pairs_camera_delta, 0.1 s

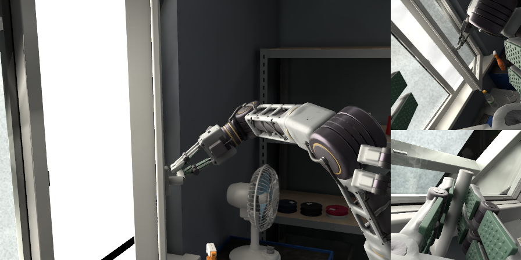R -38 105 1271, -82 57 2, 56 80 21, 16. L 251 57 613, -37 -9 92, 89 23 38, 112. Camera 1856, -2 -98 -18

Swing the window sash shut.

R: position x=-3 y=+4 z=+0 rotation rx=-0.6 ry=+0.6 rz=-0.2 grip=-16 | L: position x=-1 y=+0 z=+0
